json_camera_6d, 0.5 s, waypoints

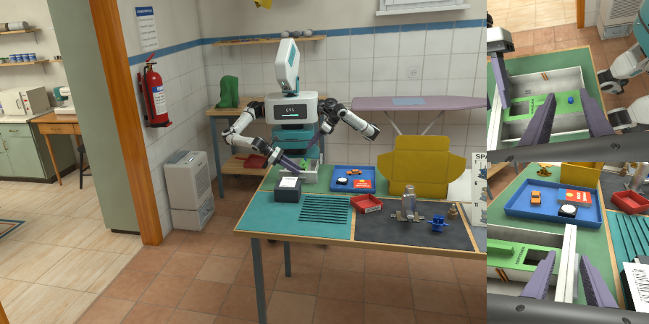R 293 45 2037, 84 55 -3, -28 39 -88, 42. L 374 -97 2152, -55 69 48, 29 -38 88, 42. Base. Camera 907, -9 -92 -38
{"right": {"position": [0.293, 0.045, 2.037], "rotation": [0.471, -0.739, -0.481, -0.284, 0.390, -0.876], "gripper": 0.042}, "left": {"position": [0.374, -0.097, 2.152], "rotation": [-0.786, -0.618, -0.012, 0.288, -0.384, 0.877], "gripper": 0.042}, "base": [0.000, 0.000, 0.000]}

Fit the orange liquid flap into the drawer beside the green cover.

{"right": {"position": [0.275, 0.025, 2.035], "rotation": [0.476, -0.735, -0.483, -0.285, 0.391, -0.876], "gripper": 0.042}, "left": {"position": [0.405, -0.094, 2.144], "rotation": [-0.828, -0.559, 0.039, 0.297, -0.379, 0.876], "gripper": 0.042}, "base": [0.000, 0.000, 0.000]}
